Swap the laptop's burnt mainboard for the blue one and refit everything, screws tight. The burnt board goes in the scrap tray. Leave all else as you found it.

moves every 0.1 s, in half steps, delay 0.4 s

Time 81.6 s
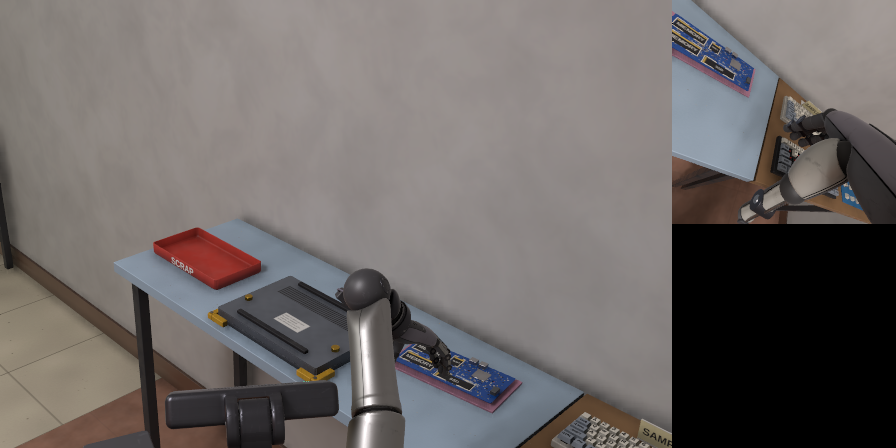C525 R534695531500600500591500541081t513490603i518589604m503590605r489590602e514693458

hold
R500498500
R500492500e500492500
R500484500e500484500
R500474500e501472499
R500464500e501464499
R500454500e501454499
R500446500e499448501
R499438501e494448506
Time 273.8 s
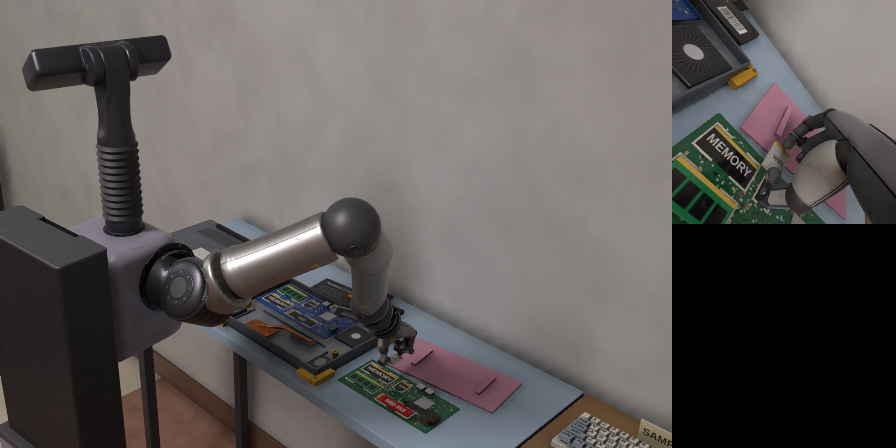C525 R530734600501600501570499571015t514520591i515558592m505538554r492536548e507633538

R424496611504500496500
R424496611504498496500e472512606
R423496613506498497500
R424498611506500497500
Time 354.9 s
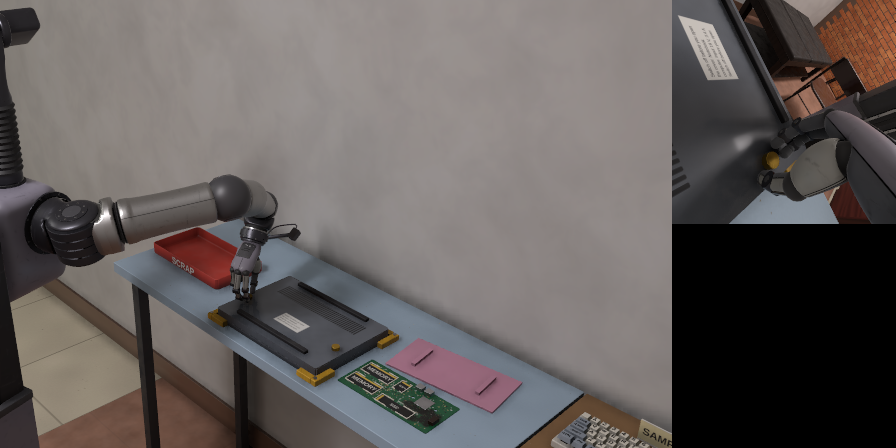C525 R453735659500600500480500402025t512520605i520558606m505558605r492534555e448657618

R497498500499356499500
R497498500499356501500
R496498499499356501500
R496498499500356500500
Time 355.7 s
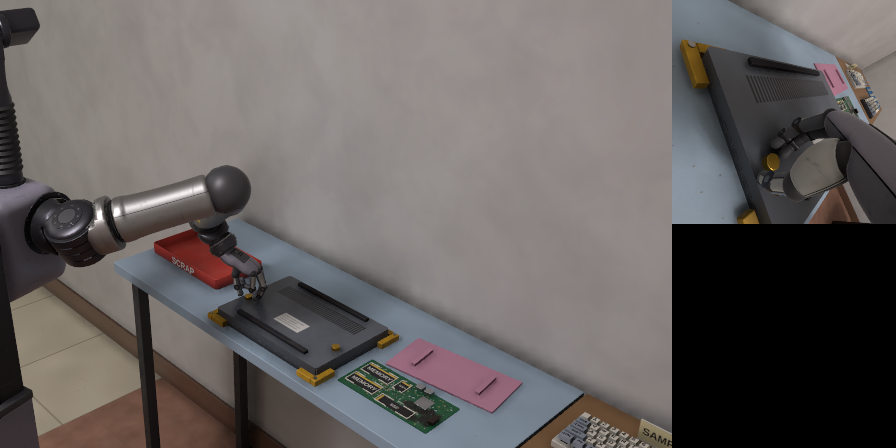C525 R453735658500600500599500489025t512520605i520558606m505558605r492534555e450648602

R496504501501366499500
R497502503503400497500
R499498504503442497500
Re497504489
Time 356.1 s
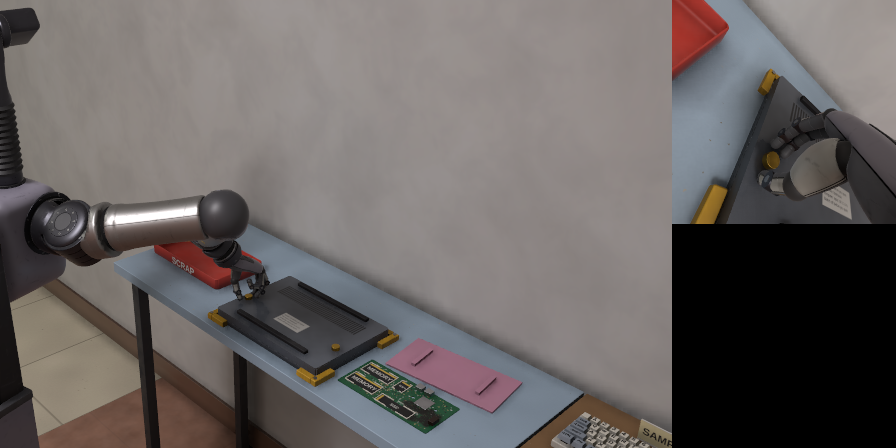C525 R453735658499600499576502565025t512520605i520558606m505558605r492534555e450654578

hold
hold
R500500500500500500500
R499500501
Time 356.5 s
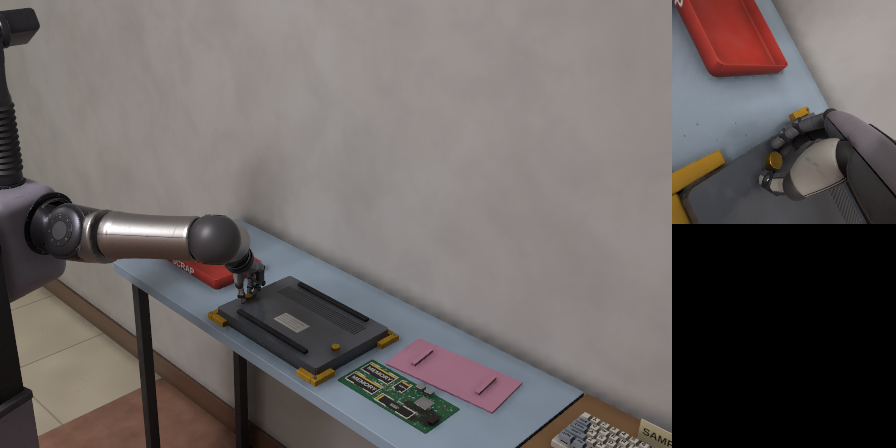C525 R453735658500600500541500591025t512520605i520558605m505558605r492534555e449657570

hold
hold
R497498500500502500500t500506500i500494500m500496501
R497498500500506500500
R497498500500508500500i500494500m500495500
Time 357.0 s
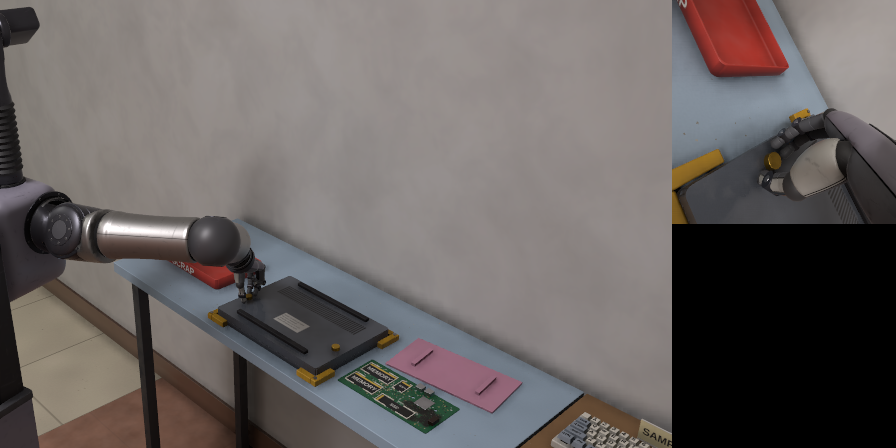C525 R453735658500600500540500591025t512520605i520558605m505558605r492534555e449657570

R499498501500508500500t500505500i500494500m500494500
R499498501500508500500t500504500i500494500m500494500
R499500501500516500500t500505500m500500499
R497500500500550500500t501506498i499497498m500497498
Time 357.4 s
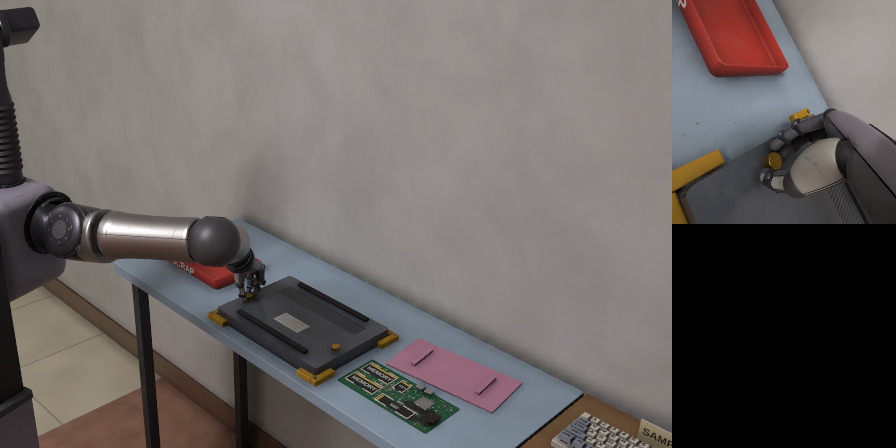C525 R453735658500600500542500591017t512525605i520553606m505555606r492534555e449658570

R499500499500590500500t501512495i498494497m500494496r500500498
R499500501500620500500m500493497
R499498504501636499500t501511496i498492497m500492497r500500497
R499498504500642497500t501513496i498491497m500492497
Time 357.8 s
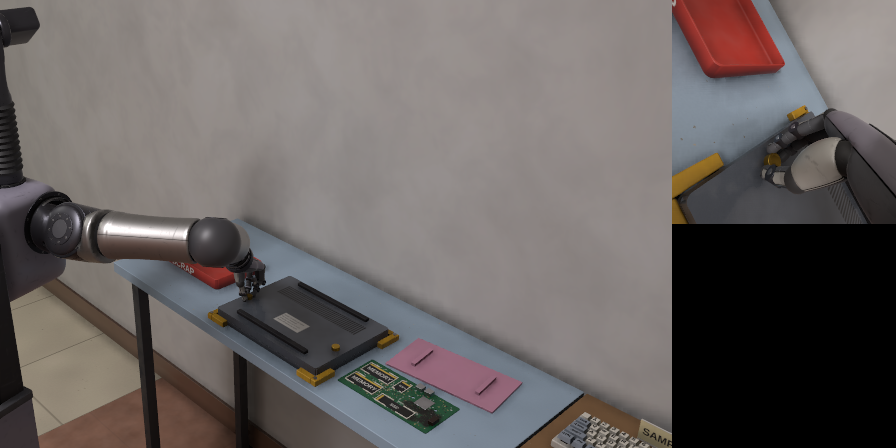C525 R453735658500600500548500588012t512527605i521550606m505553606r492534555e449658571

R499498501500644497500t502515495i498491497m500492497r500500498
R499498501500644497500r500500498e489498626
R497498500500644497500t502517494r500500498
R497498500500642500500r500500498
